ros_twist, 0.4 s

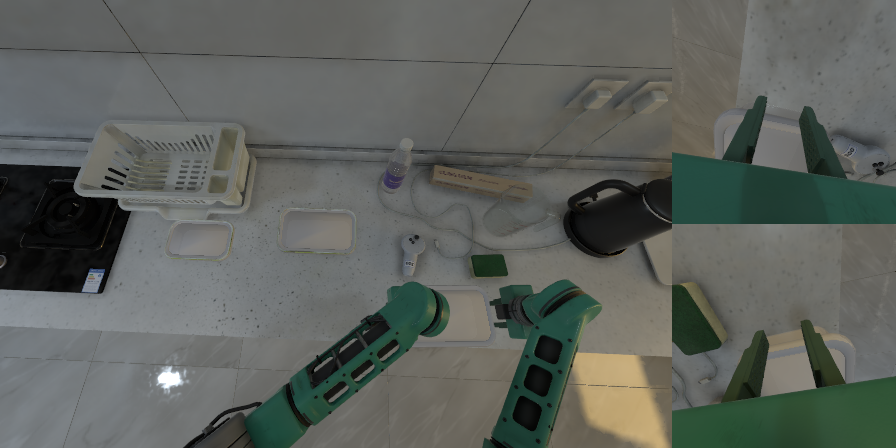R 313 -410 887, 0 -2 -100, -100 -6 0, 41. L 296 -139 889, 0 2 -100, 100 6 0, 41. Base. Camera 256 3 1633, 36 2 -93, 5 -100 0

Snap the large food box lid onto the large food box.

right_twist: {linear: {x: 0.001, y: 0.001, z: 0.012}, angular: {x: 0.00, y: 0.00, z: 0.00}}
right_gripper: {position: 0.042}
left_twist: {linear: {x: 0.002, y: 0.001, z: 0.014}, angular: {x: 0.00, y: 0.00, z: 0.00}}
left_gripper: {position: 0.041}
cmd_vel: {linear: {x: 0.000, y: 0.000}, angular: {z: 0.000}}
